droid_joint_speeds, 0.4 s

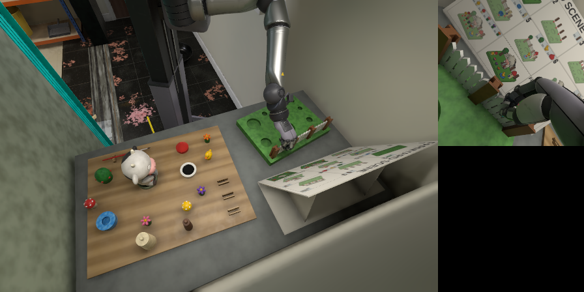R joints 99 -15 -48 101 -33 23 98, 487 -406 68, 5 -7 -100, 63 -77 9, 1, tips 12 34 105, 20 48 105, 6 48 105, -9 36 47. Torso joints 825. Base. Camera 309 -852 702, -8 53 -84, 99 17 1

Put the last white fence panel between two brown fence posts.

[0.00, 0.00, 0.00, 0.00, 0.00, 0.00, 0.00, 0.94, -0.003, -0.038, 0.013, 0.004, 0.023, 0.006, 0.003, 0.022, 0.009, 0.000, 0.000, 0.000, 0.000, 0.000, 0.000, 0.000]
